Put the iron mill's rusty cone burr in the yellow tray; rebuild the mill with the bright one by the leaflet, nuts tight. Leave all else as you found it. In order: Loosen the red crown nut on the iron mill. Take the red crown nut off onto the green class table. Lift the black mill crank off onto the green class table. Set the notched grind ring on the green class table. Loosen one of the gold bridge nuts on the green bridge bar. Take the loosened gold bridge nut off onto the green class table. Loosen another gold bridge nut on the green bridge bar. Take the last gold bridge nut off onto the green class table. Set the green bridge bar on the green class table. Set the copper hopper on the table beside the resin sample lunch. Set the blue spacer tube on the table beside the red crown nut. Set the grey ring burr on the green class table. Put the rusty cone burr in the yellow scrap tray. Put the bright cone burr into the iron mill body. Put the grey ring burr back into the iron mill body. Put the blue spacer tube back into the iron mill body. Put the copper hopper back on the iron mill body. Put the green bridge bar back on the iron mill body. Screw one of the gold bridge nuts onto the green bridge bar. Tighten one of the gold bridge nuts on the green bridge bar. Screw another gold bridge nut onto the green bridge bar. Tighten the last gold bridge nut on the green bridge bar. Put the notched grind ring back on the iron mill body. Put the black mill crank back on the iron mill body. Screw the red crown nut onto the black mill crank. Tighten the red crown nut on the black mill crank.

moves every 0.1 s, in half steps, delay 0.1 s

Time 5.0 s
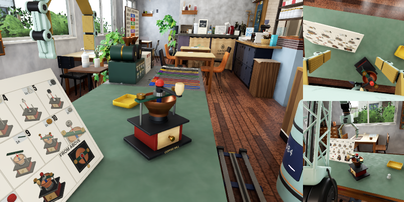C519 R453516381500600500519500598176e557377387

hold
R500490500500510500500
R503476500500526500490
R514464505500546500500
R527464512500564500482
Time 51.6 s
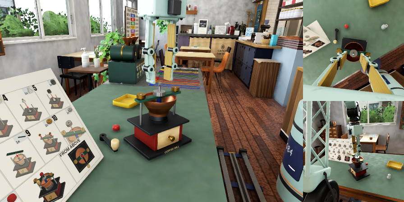C519 R509535409501600500580499560058e587361399

R500546500
R500532500
R500514500
R500504500
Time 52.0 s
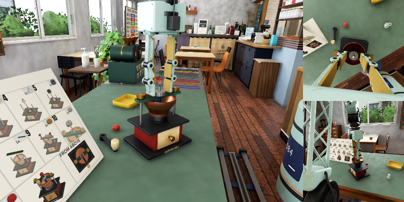C519 R509544409501600500580499560058e579365400

hold
R500500500499500501460
R499500501500500500460
R500500500500500500460
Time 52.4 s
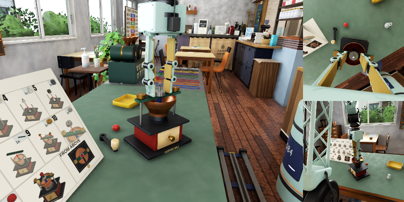C519 R509544409500600500580500560053e579365400

R499500499500500500460
R500500500500500500490
R500500500500500500490
R500500500500500500490
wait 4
R500486500
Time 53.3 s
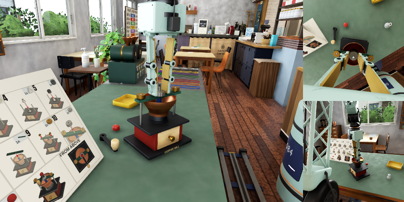C519 R509544409500600500580500560039e579365400

R500470500
R500448500
R500436500
R501436496500508500500
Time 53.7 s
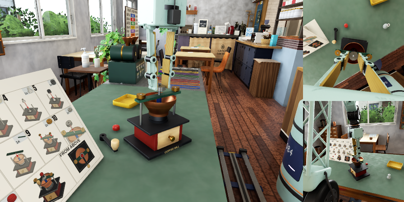C519 R509538409500600500580500560039e584363400

R503448489500516500500
R506476473500520500500
R512504459499522499500
R516532440499526499500
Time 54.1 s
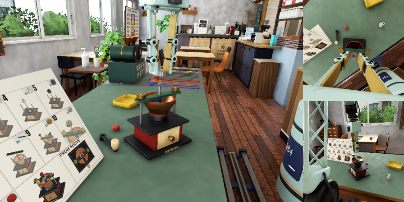C519 R510527406500600500585500552039e592359397

R520546427499530499500
R522554419499530501500
R522558419499530501500
R524562420496532502500
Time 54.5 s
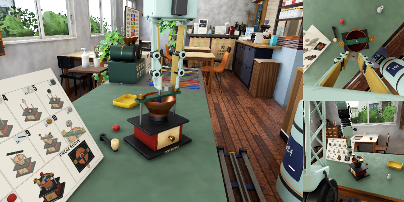C519 R514536391500600502595499533039e588360391

R521566426494532500500
R520572433494534500500
R517580442494534500500
R513590452496534502500
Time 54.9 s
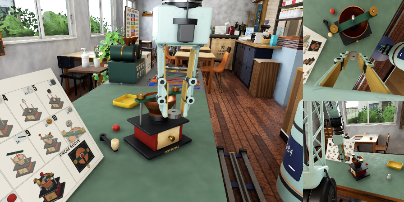C519 R518551375500600502600500508039e578365382

R510594463497536500500
R508596474497534500500
R504594484496532502500
R503584491497526503500
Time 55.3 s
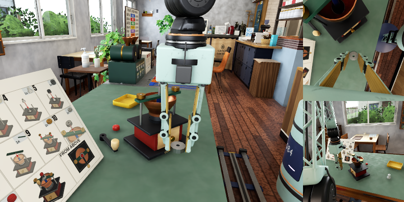C519 R520571367501600501598499482039e560376374

R501566499499520501500
R501544501
R500528503
R500512500
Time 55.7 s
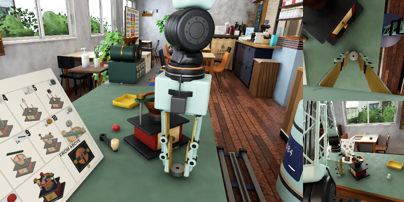C519 R521586366501600500595500467039e547387371

hold
hold
hold
R500500500500502500519
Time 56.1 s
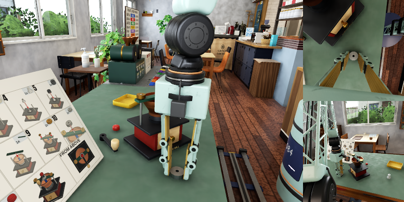C519 R521588366500600500595500468039e545388371

hold
R500500500500500500500
hold
hold
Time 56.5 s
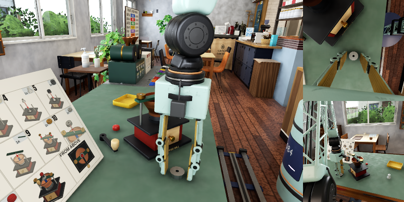C519 R521588366500600500594500467058e545388371

hold
R500492500
R500478500
R500460500500504500500
R499442501500514500500
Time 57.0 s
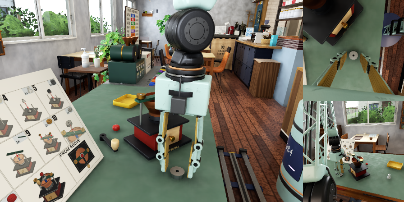C519 R521584366500600500594500467058e547386371

R497424506500524500500
R493408510500532500500
R485402519499536499497
R477404527500538497500
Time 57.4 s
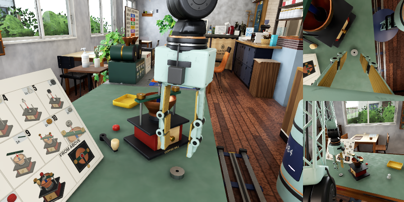C519 R520567367499600500586501449058e562375375

R468410536500538497495
R461416546501538499500
R455424556501538499500
R449434562501536499500
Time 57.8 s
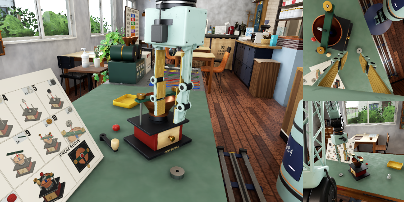C519 R513548376500600499569500427053e577366383

R445440566501536499495
R444442568503536500500
R448448563503534500500
R453460555503530500500
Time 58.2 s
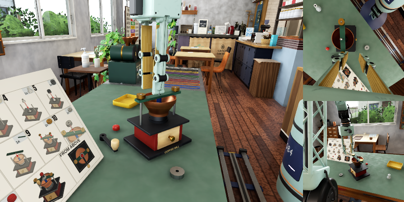C519 R501534390500600498547499412048e582363391

R464486543504528501500
R477518527504526501500
R488538516503520500497
R493538507
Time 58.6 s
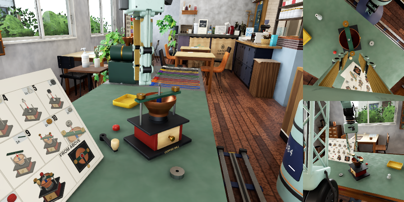C519 R495533398501600499528499404048e579365395

R499526501
R501512499503500503500
hold
hold
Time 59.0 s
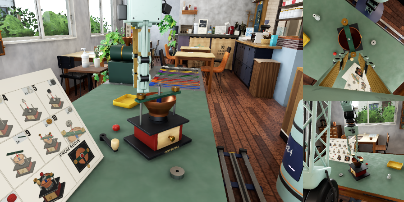C519 R495538398500600500526500403045e574367395

hold
hold
hold
R499512501
R500526500
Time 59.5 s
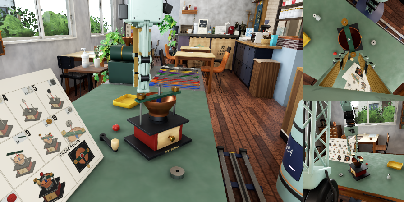C519 R495538398500600500526500403045e575367395

R499532499
R500528500
R501516501
hold
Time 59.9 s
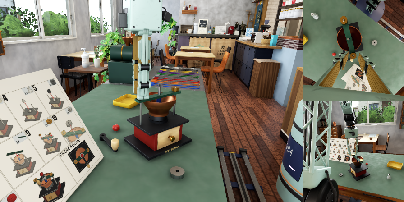C519 R495544398500600500526500403045e571369395

hold
R500500500500500500460
R500502500500500500460
R500500500500500500460
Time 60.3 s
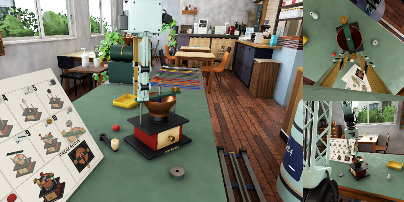C519 R495544398500600500526500403045e570369395

R500498500500500500461
hold
hold
hold
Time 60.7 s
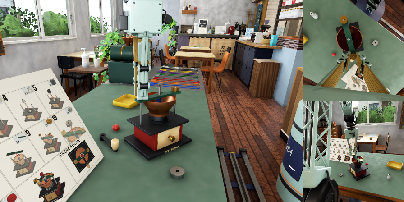C519 R495544398500600500526500403025e570369395

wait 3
R499498499
hold
hold
R499498499500468500500
R499498499500434500500
R499498499500420500500
R499498499500418500500
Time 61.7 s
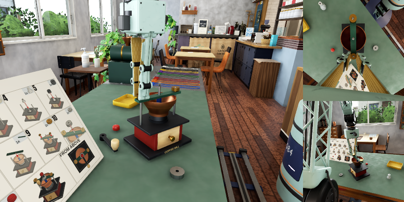C519 R495544398500600500554500416025e570369395

R499498499500418500500
R499498499500418500500
R499498499500418500500
R499498499500418500500
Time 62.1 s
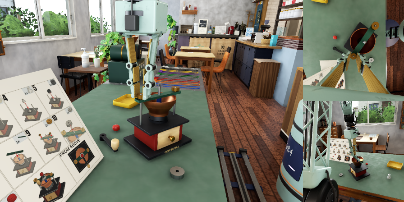C519 R495544398500600500593500462025e570369395

R499498499500418500500
R499498499500420500500
R499498499500420500500
R499498499500418500500
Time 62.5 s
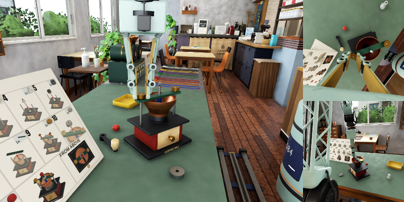C519 R495544398500600500598500522025e570369395

R499498499500418500500
R499498499500418500500
R499498499500418500500
R499498499500420500500
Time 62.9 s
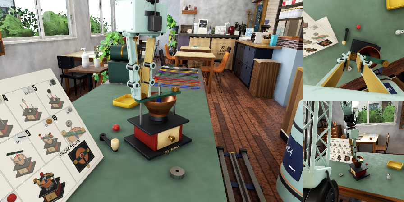C519 R495544398500600500567500574025e570369395

R499498499500420500500
R499498499500418500500
R499498499500418500500
R499498499500420500500
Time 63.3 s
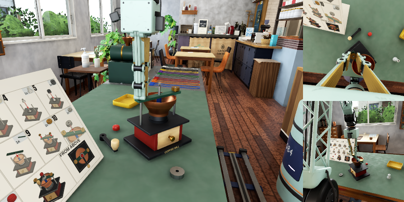C519 R495544398500600500513500599025e570369395

R499498499500420500500
R499498499500418500500
R499498499500418500500
R499498499500420500500
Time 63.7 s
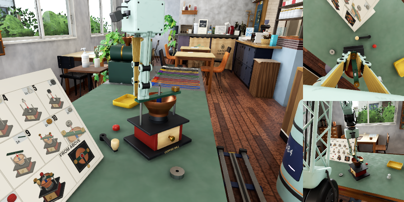C519 R495544398500600500454500589025e570369395

R499498499500420500500
R499498499500418500500
R499498499500418500500
R499498499500420500500
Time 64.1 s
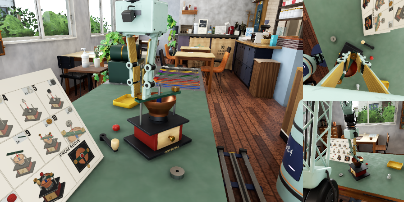C519 R495544398500600500411500546025e570369395

R499498499500420500500
R499498499500418500500
R500498497500418500500
R500498497500418500500
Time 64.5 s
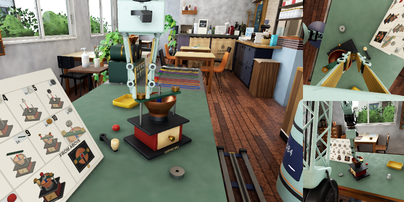C519 R495544398500600500401500488025e570369395

R499498499500418500500
R499498499500420500500
R499498499500420500500
R500498497500418500500
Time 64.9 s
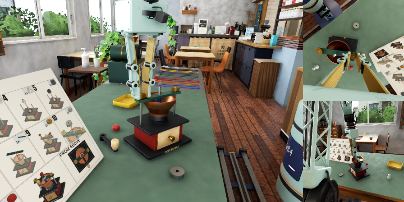C519 R495544398500600500425500433025e570369395

R500498497500418500500
R499498499500424500500
R499498499500452500500
hold
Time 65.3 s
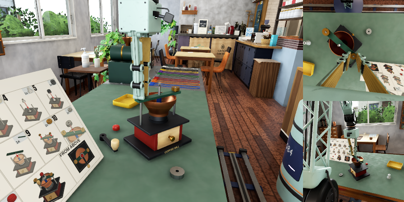C519 R495544398500600500473500404025e570369395

hold
hold
R499498499500500500513
hold
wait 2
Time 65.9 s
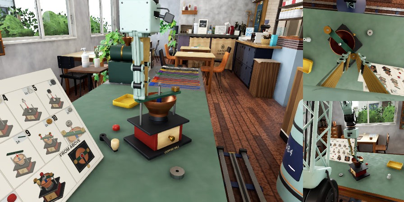C519 R495544398500600500475500403026e570369395

hold
hold
R500500500500518500500
R500500500500552500500
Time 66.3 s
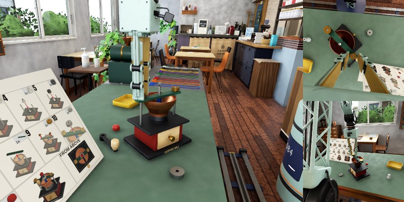C519 R494544398500600500474500403038e570369395

R500500500500574500500
R500500500500582500500
R500500500500582500500
R500500500500582500500
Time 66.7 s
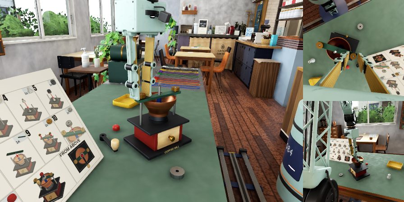C519 R494544398500600500427500431038e570369395

R500500500500582500500
R500500500500582500500
R500500500500582500500
R500500500500582500500
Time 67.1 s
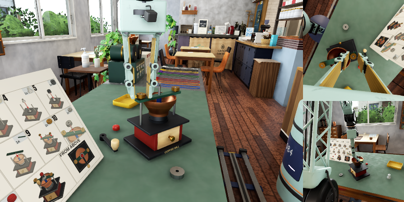C519 R494544398500600500401500487038e570369395

R500500500500582500500
R500500500500582500500
R500500500500582500500
R501500499500582500500
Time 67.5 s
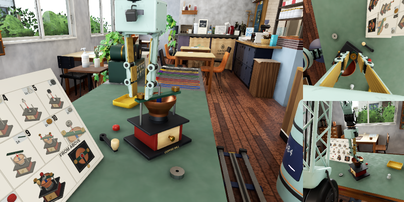C519 R494544398500600500412500548038e570369395

R501500499500582500500
R500500500500582500500
R500500500500582500500
R500500500500582500500
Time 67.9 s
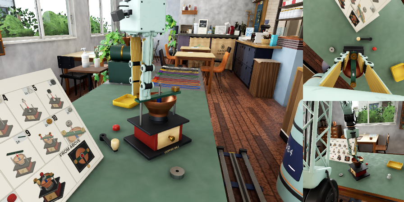C519 R494544398500600500457500590038e570369395

R500500500500580500500
R500500500500582500500
R500500500500582500500
R500500500500582500500
